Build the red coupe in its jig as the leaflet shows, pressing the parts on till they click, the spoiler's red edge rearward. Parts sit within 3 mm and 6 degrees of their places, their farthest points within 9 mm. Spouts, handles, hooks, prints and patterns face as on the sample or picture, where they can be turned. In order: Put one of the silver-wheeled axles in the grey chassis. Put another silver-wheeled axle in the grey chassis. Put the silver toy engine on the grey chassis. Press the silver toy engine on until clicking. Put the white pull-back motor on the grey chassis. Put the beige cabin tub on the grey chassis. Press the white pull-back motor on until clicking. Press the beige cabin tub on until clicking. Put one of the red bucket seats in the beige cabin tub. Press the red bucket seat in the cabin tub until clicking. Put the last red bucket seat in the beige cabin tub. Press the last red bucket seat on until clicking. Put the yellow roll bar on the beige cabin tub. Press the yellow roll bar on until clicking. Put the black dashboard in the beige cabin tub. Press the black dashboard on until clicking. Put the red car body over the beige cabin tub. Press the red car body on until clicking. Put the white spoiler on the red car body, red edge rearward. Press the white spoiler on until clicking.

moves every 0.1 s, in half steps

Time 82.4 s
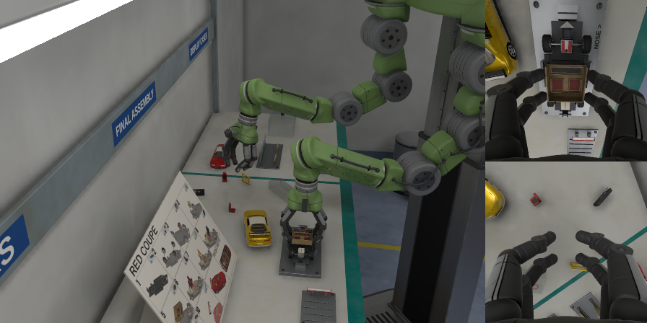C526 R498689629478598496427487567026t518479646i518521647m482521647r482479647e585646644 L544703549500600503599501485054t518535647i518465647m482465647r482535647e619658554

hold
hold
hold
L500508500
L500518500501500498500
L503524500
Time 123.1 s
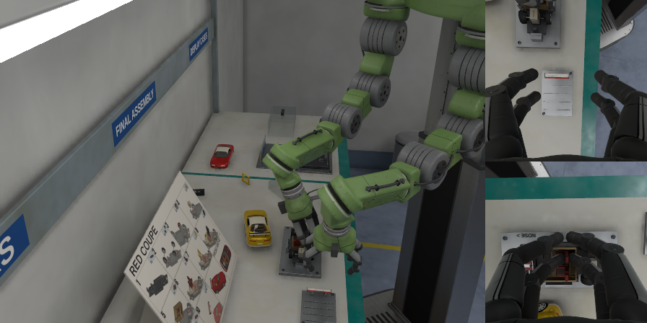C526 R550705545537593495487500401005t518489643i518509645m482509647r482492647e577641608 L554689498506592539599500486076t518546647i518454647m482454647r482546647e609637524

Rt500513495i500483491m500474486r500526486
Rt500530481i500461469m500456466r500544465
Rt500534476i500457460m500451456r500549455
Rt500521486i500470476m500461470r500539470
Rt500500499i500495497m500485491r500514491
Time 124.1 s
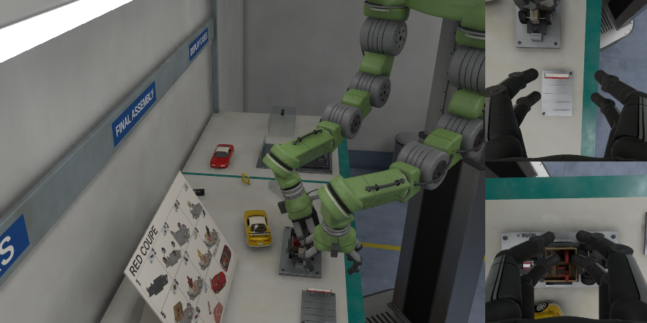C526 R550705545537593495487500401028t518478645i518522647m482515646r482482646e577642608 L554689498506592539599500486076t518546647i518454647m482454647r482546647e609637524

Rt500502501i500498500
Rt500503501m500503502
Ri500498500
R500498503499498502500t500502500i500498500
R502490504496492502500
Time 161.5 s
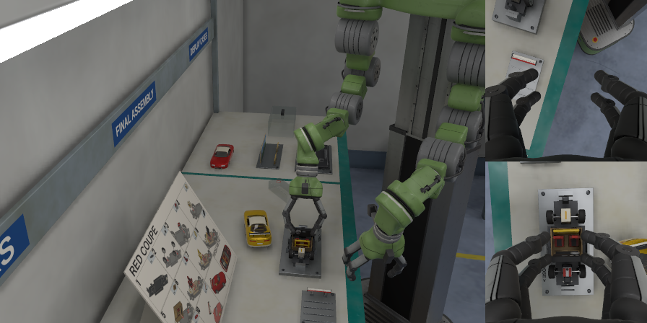C526 R544701551494592461401500514040t518472646i518528647m482528647r482471647e586645643 L577689493495592539599500513076t518546647i518454647m482454647r482546647e623637532

R498520499
R500518500m500496498
R500510503
R500502503498500499500
hold
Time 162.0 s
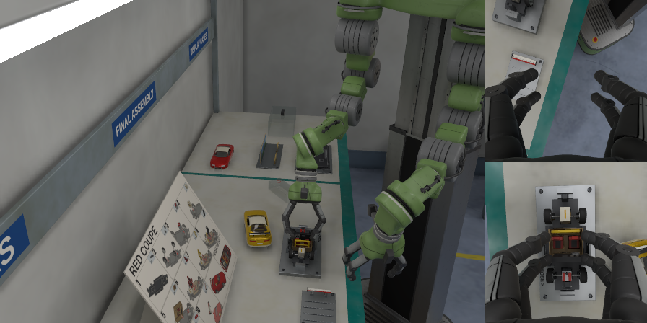C526 R544704550494592461401500514040t518472646i518528647m482528646r482472646e586646642 L577689493495592539599500513076t518546647i518454647m482454647r482546647e623637532

hold
Rt500497500i500503500m500499500r500501499
Rt500491500i500509500m500506500r500494500
Rt500491500i500510500m500508500r500492500
Rt500493500m500509500r500490500
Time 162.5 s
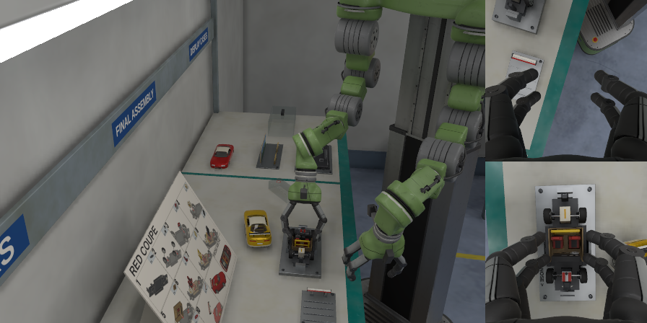C526 R544705550495592461401501514054t518465646i518534647m482533646r482468646e586646642 L576689493495592539599500513076t518546647i518454647m482454647r482546647e623637532

R502498501500500500500r500494500
Ri500501500m500503501
hold
hold
hold
R500484500t500503500i500497500m500497500r500503500
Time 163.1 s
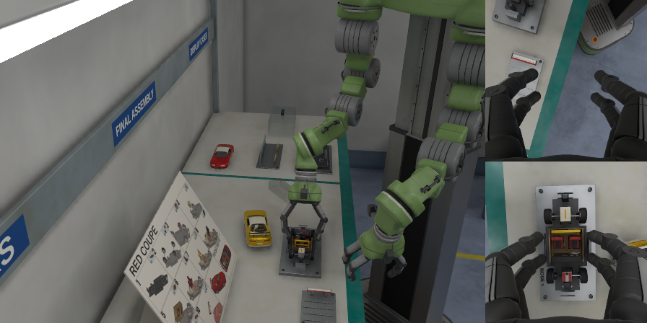C526 R544705550495592461401501514060t518462646i518538647m482538647r482462646e586646642 L576689493495592539599500513076t518546647i518454647m482454647r482546647e623637532

R498472499502500501500t500508500i500492500m500492500r500508500
R500476500t500512500i500488500m500488500r500512500
R502490501t500512500i500488500m500488500r500512500
Rt500505500i500496500m500495500r500504500
Rt500512497i500482495m500482495r500517496
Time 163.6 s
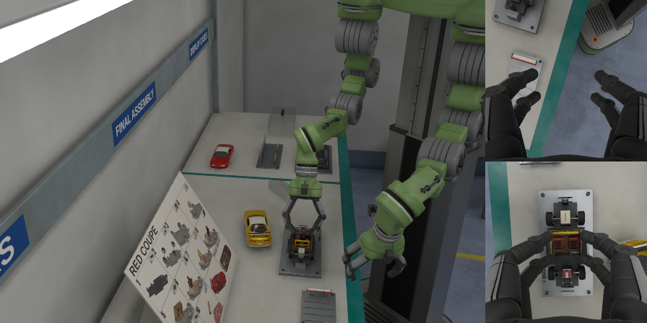C526 R544701550494592462401500514036t518475646i518526647m482527647r482474646e585645642 L577689493495592539599500513076t518546647i518454647m482454647r482546647e623637532

Rt500502500i500497500m500497500r500502500
Rt500501500i500498500m500498500r500502500
Rt500515495i500479492m500479492r500520492
R502506501t500504499i500494498m500494498r500506499
R502512501t500514495i500479491m500479491r500520492
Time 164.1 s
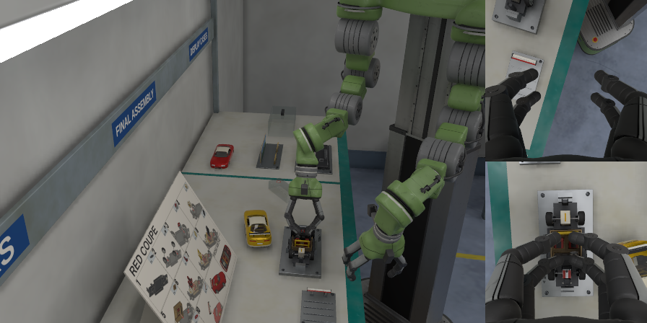C526 R544701550494592462401500514004t518488643i518508642m482508642r482491642e585645641 L576689493495592539599500513076t518546647i518454647m482454647r482546647e623637532

R500518503t500491504i500513505m500513505r500488505
R500520503
R500522503r500486505
R502530504t500496501m500515505r500485505
Rm500518506r500483506
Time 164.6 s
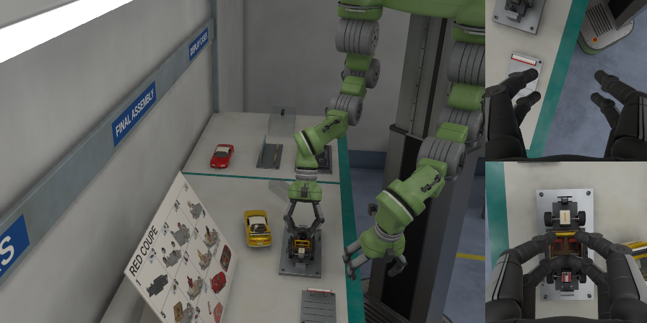C526 R544703550494592461401499514024t518480647i518520646m482509642r482490642e585646641 L577689493495592539599500512076t518546647i518454647m482454647r482546647e623637532

Rm500520507r500480507
R502512504m500523508r500478508
R502498504m500526508r500475508
R502496504498500499500m500526507r500474507
Rm500521504r500479504
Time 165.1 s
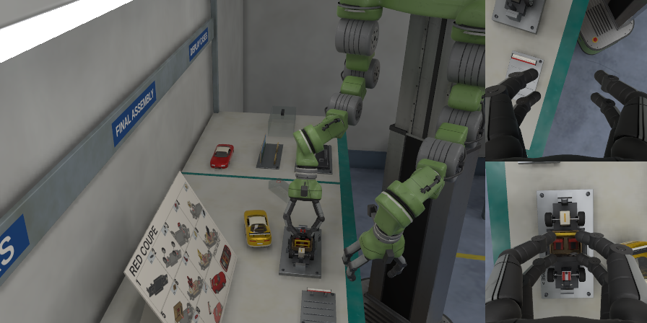C526 R544702549494592462401500514025t518479647i518520647m482528649r482475647e585645641 L576689493496592539599500513076t518546647i518454647m482454647r482546647e622638532

Rm500501500r500487503
Rm500489498r500496501
Rm500486497r500510498
R500498503m500490498r500515497
Rm500494499r500514497
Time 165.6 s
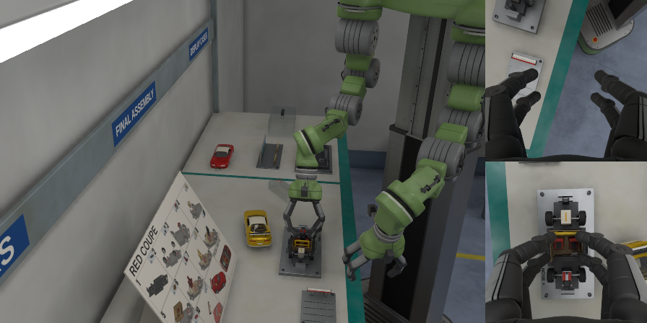C526 R544703550494592461401500514025t518479647i518520647m482525648r482468649e585645642 L577689493495592539599500513076t518546647i518454647m482454647r482546647e623637532

R500498503m500495499
hold
Rr500503499
Rm500496499r500504499
hold
R500498503t500494500i500506500m500502499r500498499
Rt500489500i500512500m500509499r500492499
R500488503t500487500i500514500m500514499r500487499
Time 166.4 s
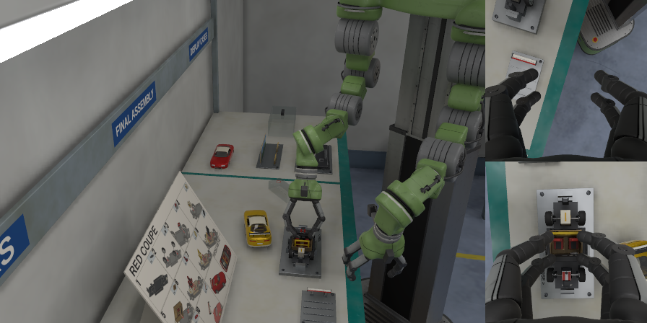C526 R544702550494592461401500514035t518474647i518525647m482524646r482475646e585645642 L576689493495592539599500513076t518546647i518454647m482454647r482546647e623637532

R502476501m500512500r500489500
R500474500m500506500r500494500
hold
R500496503
hold
hold
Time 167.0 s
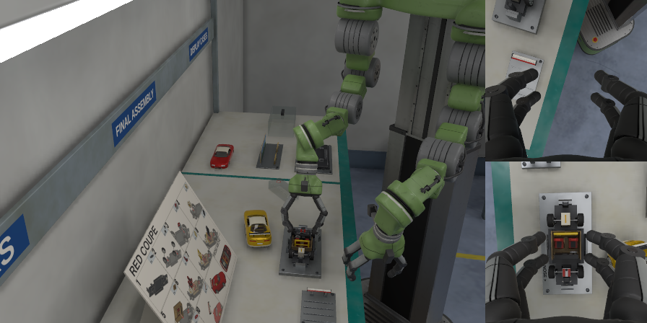C526 R544699550494592461401500514054t518465647i518535647m482535646r482465646e585644642 L576689493495592539599500513076t518546647i518454647m482454647r482546647e623637532

R500508503t500506500i500494500m500495500r500505500
R502516504500502500500t500511500i500489500m500489500r500511500
R502514504t500512500i500488500m500488500r500512500
Rt500506500i500495500m500490500r500510500
R500502503t500504500i500495500m500496500r500504500
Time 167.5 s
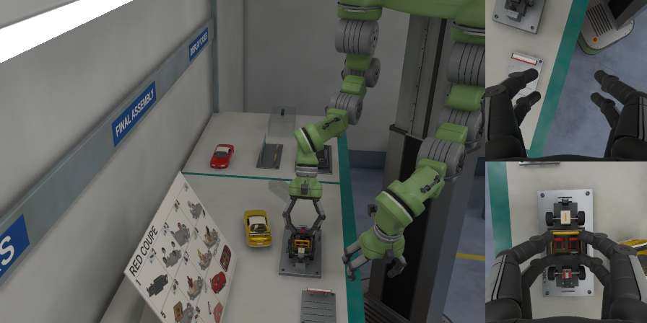C526 R544701550494592461401500515032t518477647i518524647m482524646r482476646e585645642 L576689493495592539599500513076t518546647i518454647m482454647r482546647e623637532

Rt500504499i500494499m500496499r500504499
Rt500515495i500479493m500482494r500518494
Rt500503499i500496499m500496499r500504499
R502500501t500497501i500503501m500503501r500497501
Rm500509503r500491503
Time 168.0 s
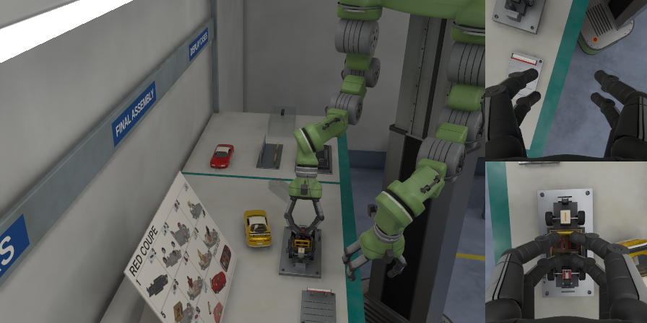C526 R544701550494592461401500515016t518483645i518515645m482516644r482484644e585645642 L576689493495592539599500513076t518546647i518454647m482454647r482546647e623637532

R502504501i500506502
R500508503m500502501r500498501
R500518503
R500528503
R500540503r500500501
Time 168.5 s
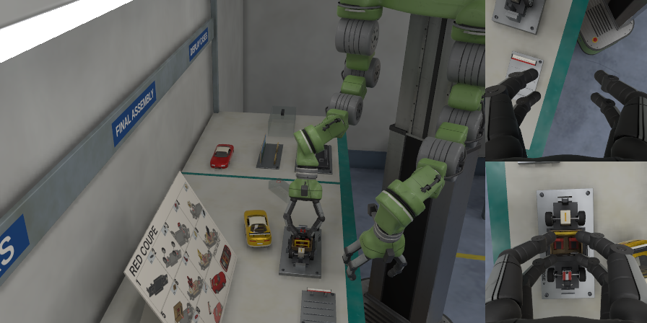C526 R544702550494592461401500515026t518479646i518521647m482520645r482479645e585645642 L577689493495592539599500512076t518546647i518454647m482454647r482546647e623637532

R500550503
R500552503m500502502
R502546504m500502503r500501503
R502526504m500502504r500501504
R501506506
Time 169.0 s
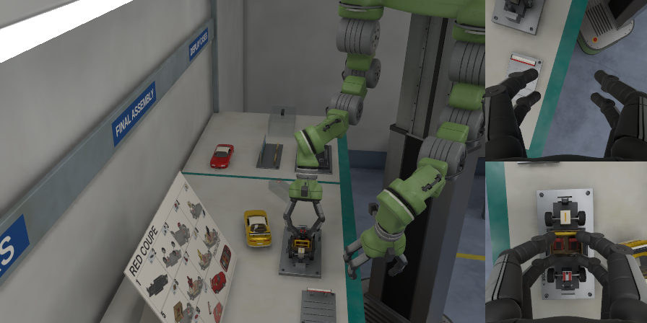C526 R544702550494592461401500515026t518479646i518521647m482521645r482479645e585645641 L577689493495592539599500513076t518546647i518454647m482454647r482546647e623638532

R499502504m500502504r500500504
R500504503
hold
Rr500500501
Rt500498500i500502500m500505500r500498500
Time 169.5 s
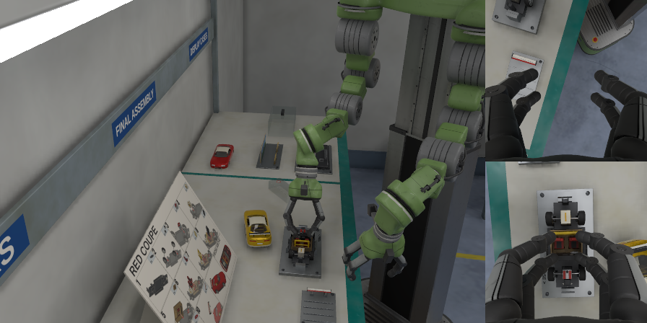C526 R544702550494592461401500515026t518479646i518521647m482520648r482480648e585645641 L577689493495592539599500513076t518546647i518454647m482454647r482546647e623637532

R500506503t500493500i500507500m500511500r500491500
R500504503t500488500i500512500m500519499r500483499
R500490503t500488500i500512500m500522499r500479499
R502478504m500511499r500480499
R500478503m500501499r500493499
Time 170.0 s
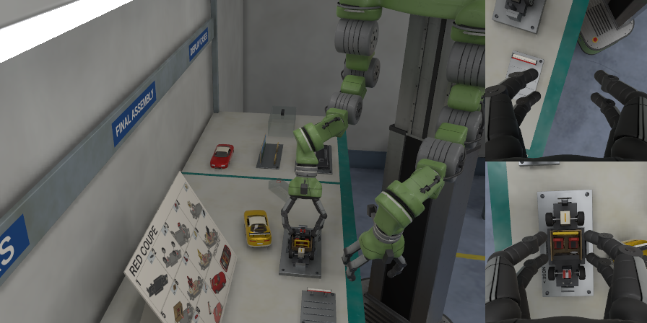C526 R544700550494592461401500515051t518466647i518533647m482540647r482462647e585644642 L576689493496592539599500512076t518546647i518454647m482454647r482546647e623637532

R502492504m500496500r500502500
Rm500496500r500506500
hold
hold
hold
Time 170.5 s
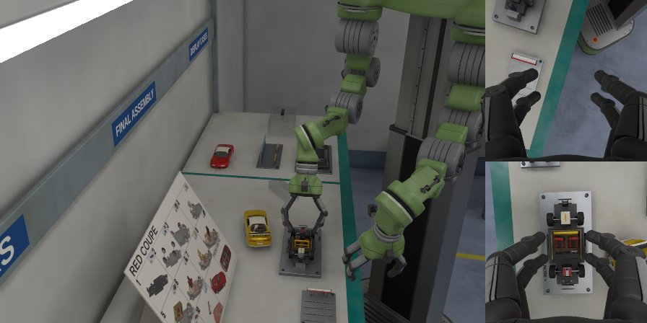C526 R544699550494592461401500515054t518465647i518534647m482536647r482464647e585644642 L576689493496592539599500513076t518546647i518454647m482454647r482546647e623637532

Re500508497
hold
hold
hold
hold
R496476509t500497500i500503500m500502500r500498500
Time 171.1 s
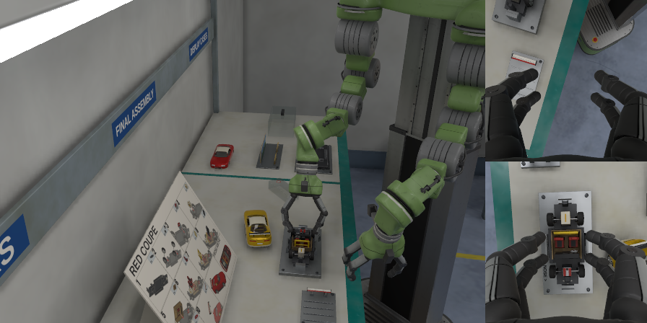C526 R544699550494592461401500515054t518465647i518534647m482536647r482465647e585645642 L577689493495592539599500513076t518546647i518454647m482454647r482546647e623637532

R489456522t500491500i500509500m500508500r500492500
R471458548503500500500t500486500i500514500m500513500r500487500
R454474575506500499500t500485500i500516500m500516500r500484500
R443488595506500499500
R441496601506500499500
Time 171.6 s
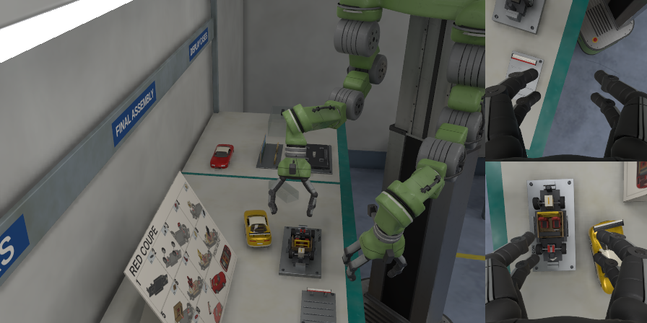C526 R535691564495593463401500515086t518449647i518551647m482551647r482449647e587642647 L577689493495592539599500513076t518546647i518454647m482454647r482546647e623637532

R443500602507500500500
R443502602507500500500
R445500603507500500500
R447500602507500500500
R502498501500500500500
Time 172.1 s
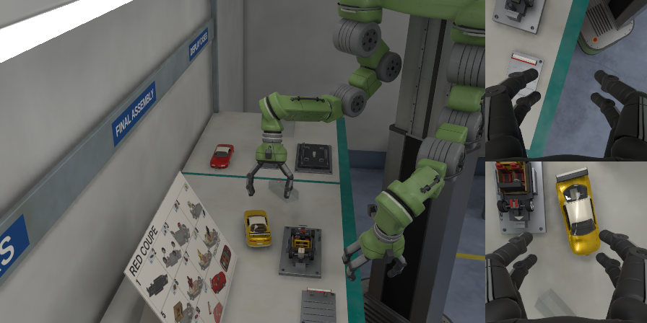C526 R521691590495595468401500515090t518447647i518553647m482553647r482447647e589641651 L576689493495592539599500513076t518546647i518454647m482454647r482546647e623637532

hold
hold
R500500500
hold
hold
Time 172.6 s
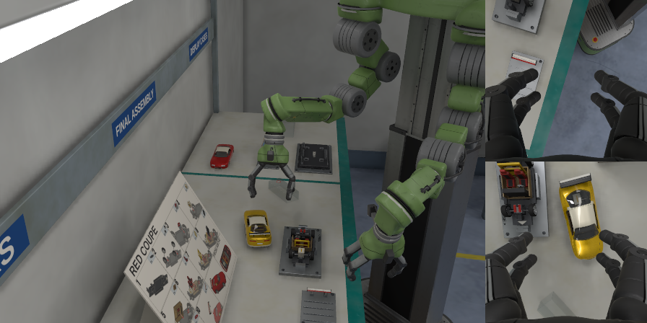C526 R524691584495594467401500515090t518447647i518553647m482553647r482447647e588641651 L576689493495592539599500513076t518546647i518454647m482454647r482546647e623637532

R488498504
R464498506503500500500e471514482 Le498498499
R434500510
R406500515506500499500
R395498531507500500500
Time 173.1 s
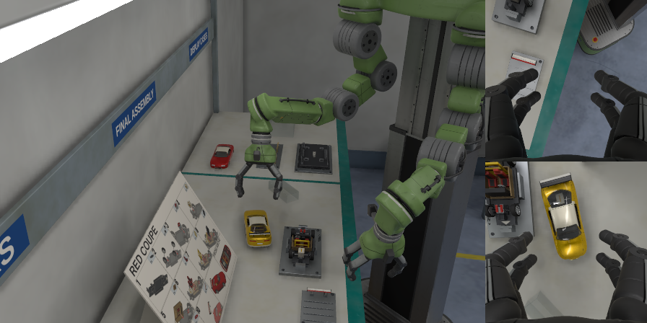C526 R514692586496595468401501515090t518447647i518553647m482553647r482447647e579642645 L577689493495592539599500512076t518546647i518454647m482454647r482546647e623637532

R399498553507500500500
R422498580507500500500
R449498601507500500500
R473498615506500502500
R485500619506500502500
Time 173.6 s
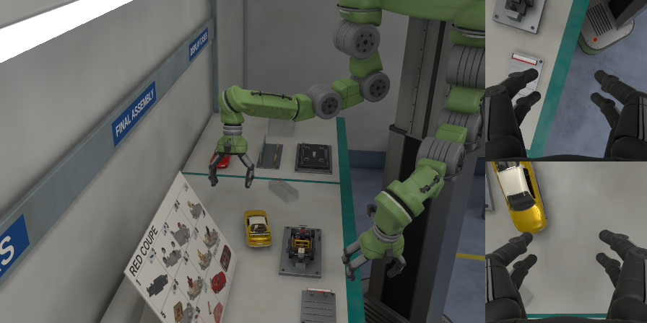C526 R493691606497597474401501514090t518447647i518553647m482553647r482447647e568640646 L576689493495592539599500513076t518546647i518454647m482454647r482546647e623637532

R489500620507500500500
R487500618507500500500
R487500618507500500500
R487500618507500500500
R487500618506500499500
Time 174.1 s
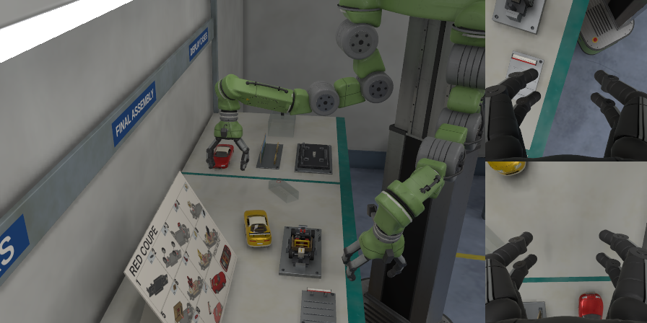C526 R489692637497598479401500514090t518447647i518553647m482553647r482447647e568639652 L576689493496592539599500513076t518546647i518454647m482454647r482546647e623637532

R487500618506500499500
R489500620507500500500
R489500620508500499500
R487500618508500499500
R487498618507500500500
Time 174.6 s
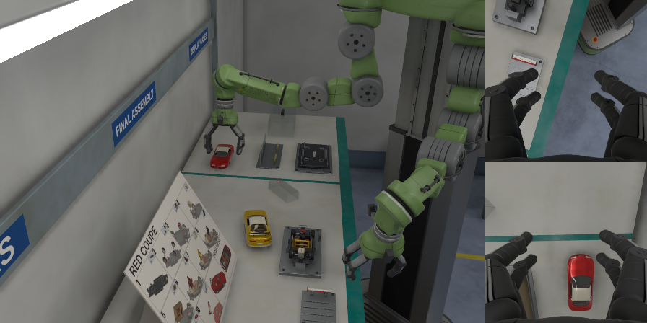C526 R486692667498599483401501514090t518447647i518553647m482553647r482447647e562638660 L576689493495592539599500513076t518546647i518454647m482454647r482546647e623637532

R487500618507500500500
R487500618507500500500
R488512614
R489532602507500500500
R493550573
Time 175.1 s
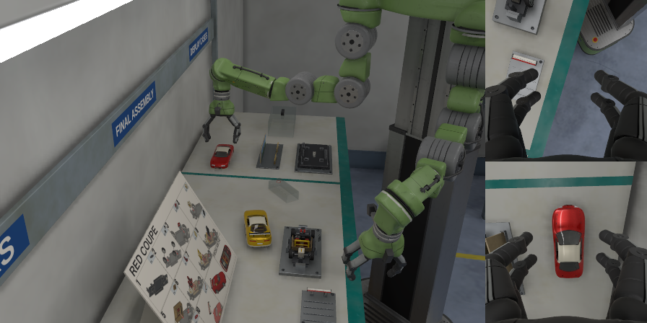C526 R483695697499599487401501514090t518447647i518553647m482553647r482447647e553637672 L576689493495592539599500513076t518546647i518454647m482454647r482546647e623637532

R497558539
R500544514
R502522501
hold
hold
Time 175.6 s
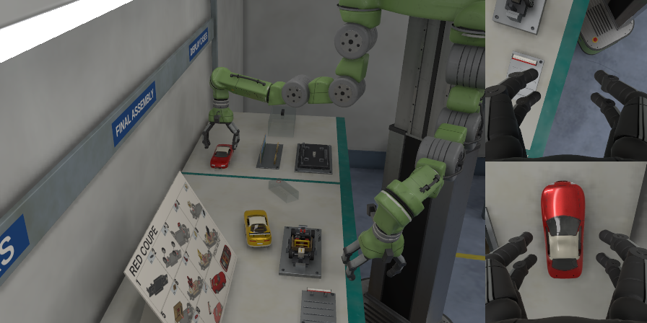C526 R482704702499599489401501514090t518447647i518553647m482553647r482447647e551641674 L576689493496592539599499513076t518546647i518454647m482454647r482546647e623637532

hold
hold
hold
R502498497
hold
hold
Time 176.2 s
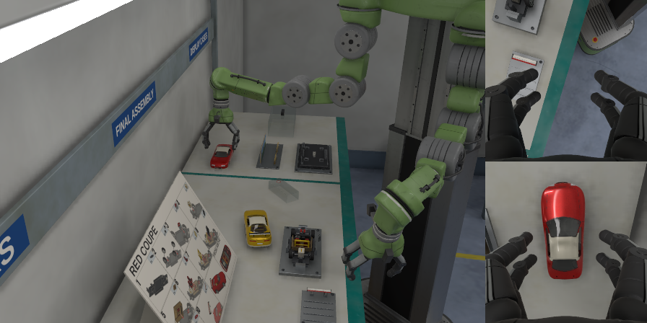C526 R482704702499599489401500514090t518447647i518553647m482553647r482447647e552641674 L576689493496592539599499512076t518546647i518454647m482454647r482546647e623637532

hold
R505514496
R507528493500502500500
R509538494
R504536498
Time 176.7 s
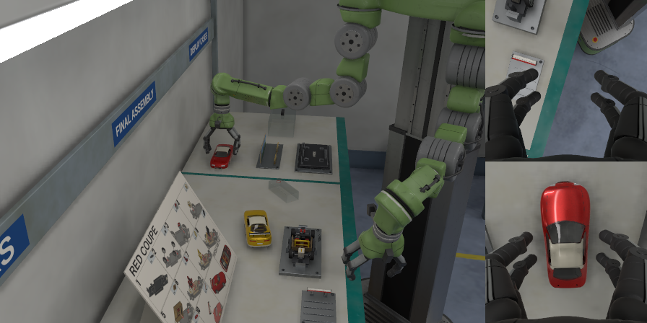C526 R483710701499599489401500515090t518447647i518553647m482553647r482447647e552643673 L576689493496592539599500513076t518546647i518454647m482454647r482546647e623637532

R503534500
R503528500
R503516500
hold
R502498501
hold
Rt500507500i500497500m500498500r500502500
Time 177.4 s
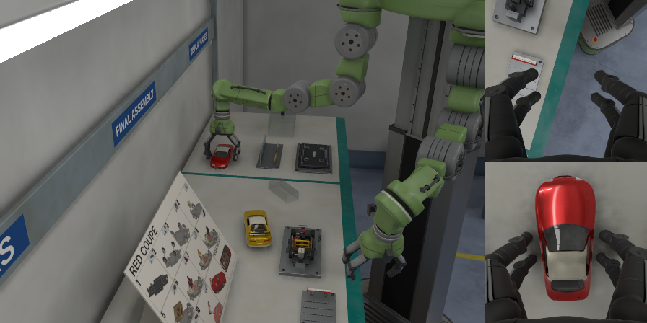C526 R483715701499599489401500515090t518447647i518553647m482553647r482447647e552645673 L576689493496592539599500513076t518546647i518454647m482454647r482546647e623637532

Rt500512500i500492500m500492500r500508500
Rt500513500i500488500m500489500r500512500
Rt500508500i500488500m500489500r500512500
Rt500494500i500495500m500495500r500505500
Rt500491500i500499500m500500499
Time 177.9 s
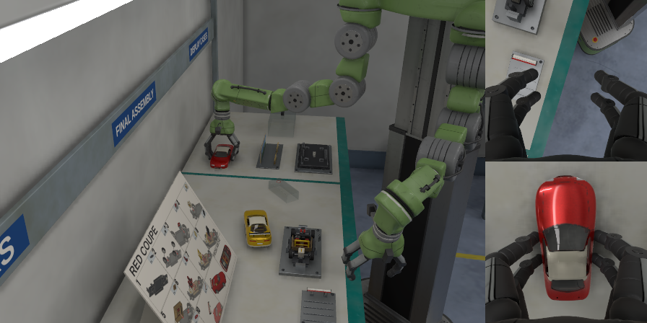C526 R483715701499599489401500515069t518458647i518544647m482544647r482458647e552645673 L576689493496592539599500513076t518546647i518454647m482454647r482546647e623637532

Rt500512498i500474495m500475495r500525495
Rt500535492i500450482m500450482r500550482
Rt500548483i500437466m500437467r500564465
Rt500543485i500440469m500440470r500563467
Rt500537489i500446476m500446477r500557475
Rt500531493i500452482m500452483r500550481
R503492500t500526495i500458487m500458487r500544486
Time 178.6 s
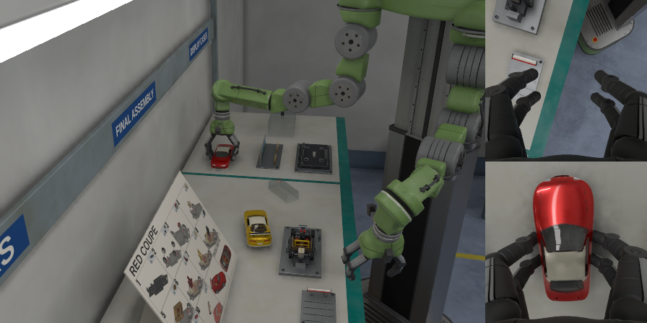C526 R483715701499599489401500515065t518458646i518539646m482539646r482459646e552645673 L576689493496592539599499513076t518546647i518454647m482454647r482546647e623637532

R503474500t500523496i500462489m500462489r500541488
R502448497500498500500t500521496i500464490m500464490r500539489
R502422487502494501500t500521497m500465491r500538490
R504406471500486503500m500464491
R504412442502470504500t500523496i500462489m500463489r500540488
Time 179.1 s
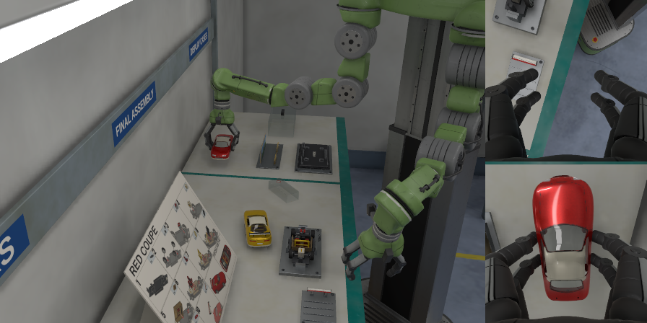C526 R483701698498599490401499510066t518457646i518539646m482539646r482459646e554641671 L576689493496592539599499512076t518546647i518454647m482454647r482546647e623637532

R506432416503456502500t500524496m500462489r500542488
R505464396503446502500
R506484387503440502500
R509496384503438502500
R511498383503438502500
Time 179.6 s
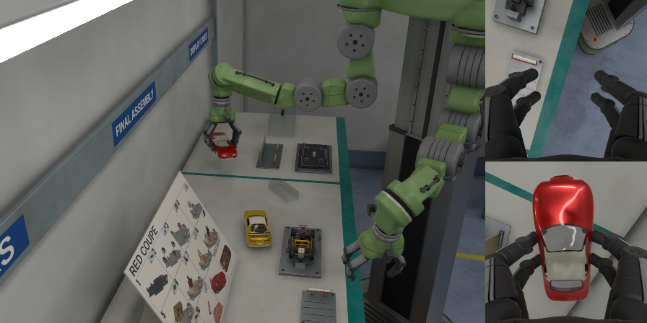C526 R484692676499600493405497470066t518458646i518539646m482539646r482459646e559640660 L576689493496592539599499512076t518546647i518454647m482454647r482546647e623637532

R517500385503436502500e520518461
R520498385503436502500
R523498387503436502500
R526498386503438502500
R532500388502436501500
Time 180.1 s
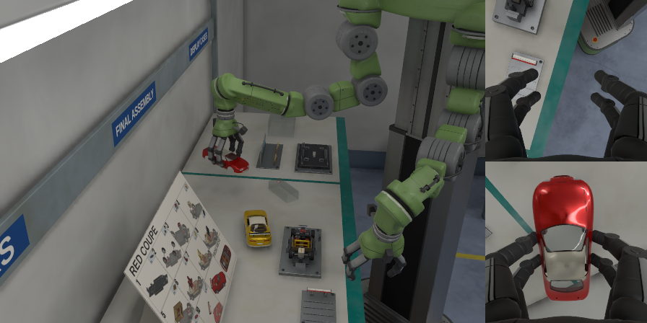C526 R488692647499600497435497424066t518458646i518539646m482539646r482459646e565643651 L576689493496592539599499513076t518546647i518454647m482454647r482546647e623637532

R534498389503436500500
R537498392503436500500
R542500392503438500500
R545498395503438500500
R547496396503436500500
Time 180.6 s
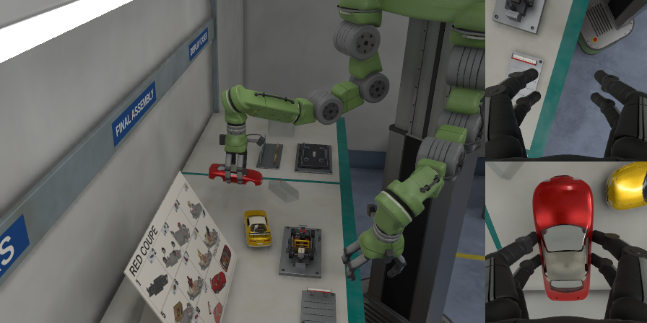C526 R498693616499600501492501400066t518458646i518539646m482539646r482459646e569644644 L576689493496592539599499512076t518546647i518454647m482454647r482546647e623637532

R550498398504436498500
R554500399502438497500
R557500401502438497500
R559498402502438497500
R562496405503438495500
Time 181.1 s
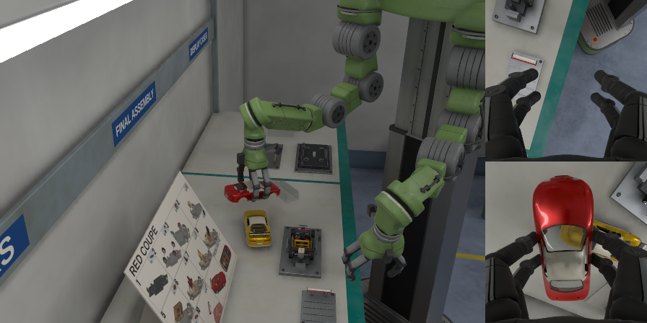C526 R512693590500600505547505412066t518458646i518539646m482539646r482459646e571644635 L576689493496592539599500512076t518546647i518454647m482454647r482546647e623637532

R566498407502440494500
R568498411502440494500
R569498412502440494500
R571498413502442494500
R573498414502442494500
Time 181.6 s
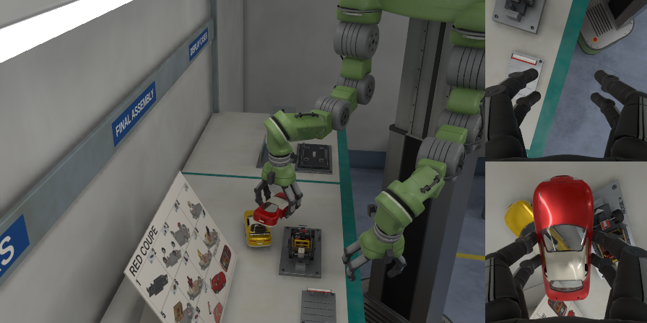C526 R529693566501600509585504448066t518458646i518539646m482539646r482459646e572643624 L576689493496592539599500512076t518546647i518454647m482454647r482546647e623637532

R573506417502444494500
R569516426501448496500
R550528450501464496500
R527536472500480497500
R510526492498492499500
